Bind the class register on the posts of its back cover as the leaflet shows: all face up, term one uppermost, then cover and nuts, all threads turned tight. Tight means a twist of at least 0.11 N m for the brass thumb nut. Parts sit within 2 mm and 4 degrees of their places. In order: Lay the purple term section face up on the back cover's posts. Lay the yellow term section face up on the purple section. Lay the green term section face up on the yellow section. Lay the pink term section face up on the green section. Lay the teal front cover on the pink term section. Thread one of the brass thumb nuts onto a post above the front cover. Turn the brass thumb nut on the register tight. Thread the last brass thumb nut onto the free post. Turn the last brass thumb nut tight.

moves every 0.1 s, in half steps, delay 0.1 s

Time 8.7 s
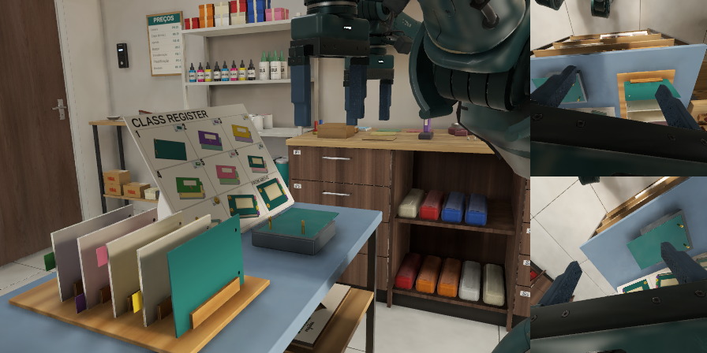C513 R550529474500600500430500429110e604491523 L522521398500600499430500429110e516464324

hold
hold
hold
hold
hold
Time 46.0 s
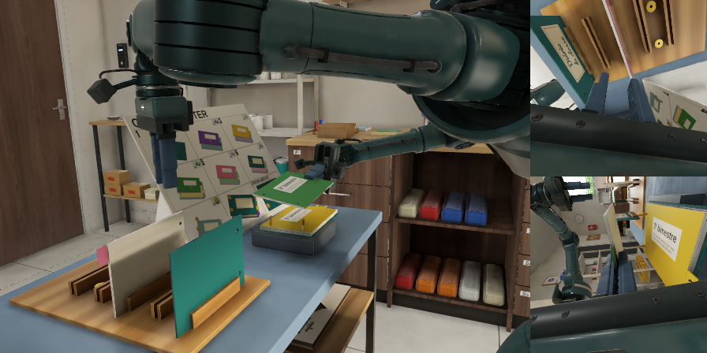C513 R524563480455510411498599512003e621540521 L461545410501600500435501576028e490496342

R509534514492500485500 L478516495499424502500
R503524504 L486510497499452502500
L495504497500480500500
R500502500
hold
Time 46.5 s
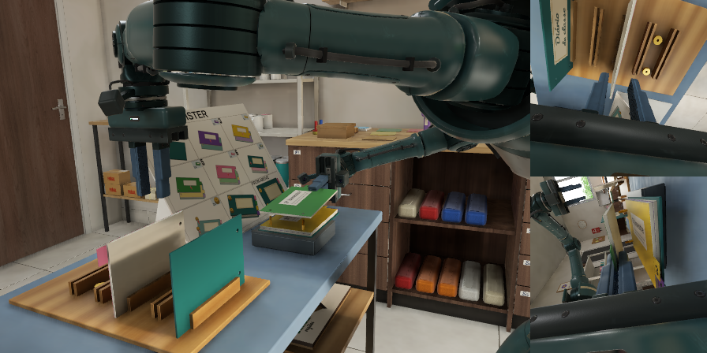C513 R525568482455510411504600509003e620541520 L458547410501600500411501545028e490497342

hold
R498504499 L500510500
R497508496 L501522498
R499510497502500501500 L501528498
R500510500 L501530498
R501506503 L501530498
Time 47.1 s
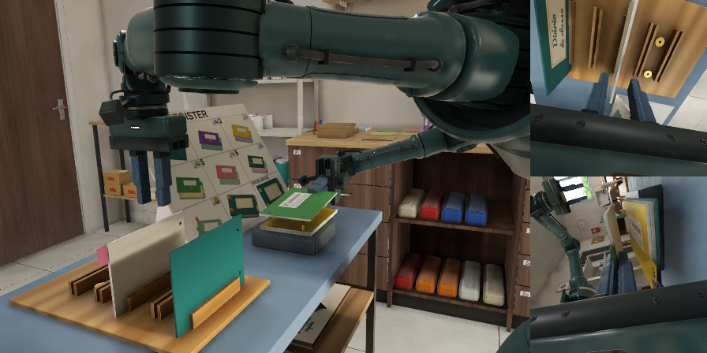C513 R525570482455510411504599510003e620542520 L458552409501600500411501545028e490498342

R501504503 L501526498
R503502504 L500524500
R503502504 L500524500
R500504500503500499500 L500522500
R497508496504500497500 L500520500
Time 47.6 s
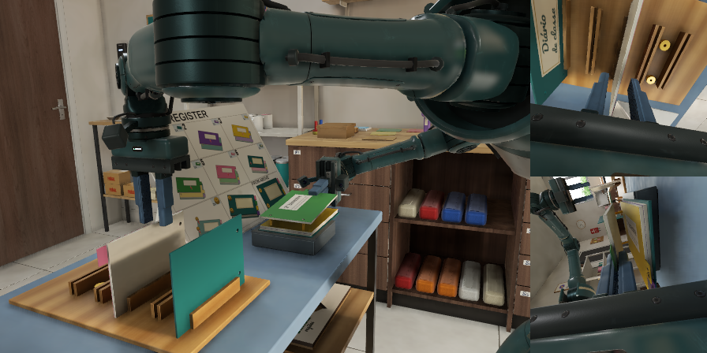C513 R525571483455511411504599510003e620542519 L458559409501600500411501545028e490500342

R496510494504500497500 L500518500
R498510495504500497500 L500514500
R499506497503500499500 L500508500
hold
hold
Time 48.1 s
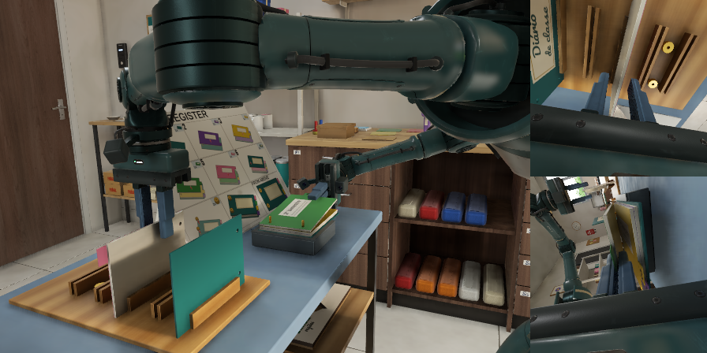C513 R525573482455514412506599513003e619542519 L458563409501600500411501545028e490500342

R498498499500500500511 L500500500500500500472
hold
R500500500
hold
hold
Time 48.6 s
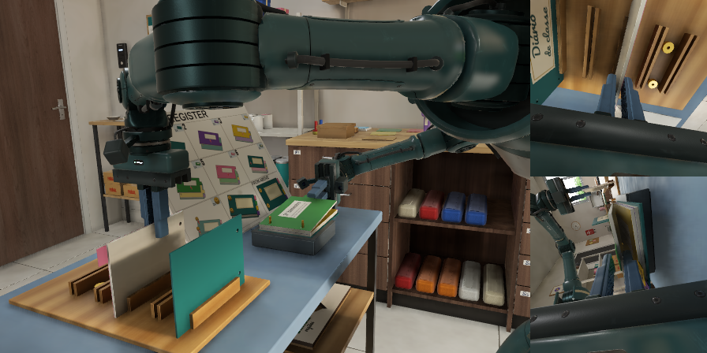C513 R524573482456514412506599513014e619542519 L458563409501600500411501545004e490501342

hold
R503500504
R514500530
R526496554
R527484557
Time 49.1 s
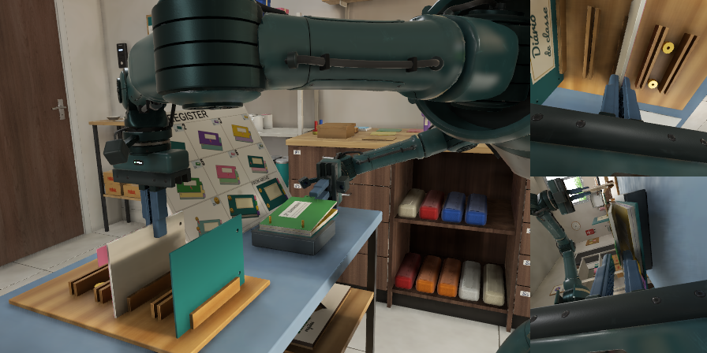C513 R527573488455514412506599513014e621541521 L458563409501600500411501545003e490501342

R523474543
R513480522
hold
R500500500
hold
R500498500500500500540 L500494500
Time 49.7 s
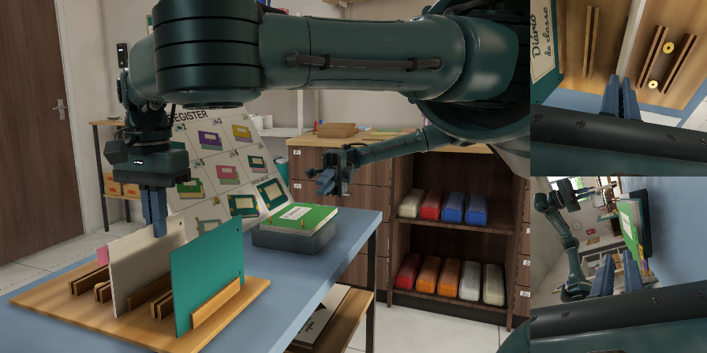C513 R531569494455514412506599513014e623538523 L458563409501600500411501545003e490501342

R498488499501500503540 L500466500
R497476496502500505540 L502432501
R495464488505500512538 L502400501
R488460480508498520500 L500380500498502499500e500464509
R480464469512498529500e496494503 L505374503498516499500
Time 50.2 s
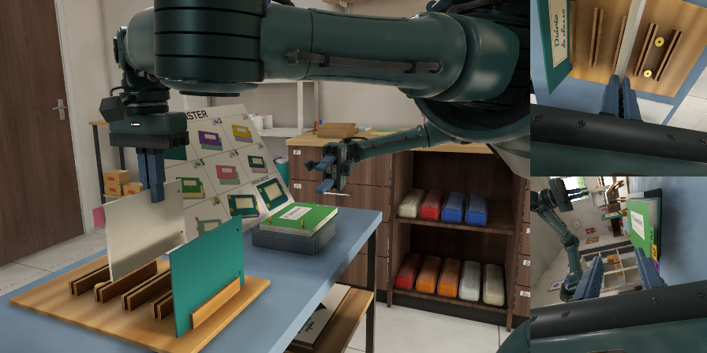C513 R529562491455514412497599517053e625537524 L458542409501600500411501546003e490495342

R474472459517498538500 L511380505500534500500
R471478456518496543500 L522414509500564500500
R471482456517496545500 L529450513500590500500
R471482456518498543500 L533472515500602500500
R471480456518498543500 L533478515500604500500
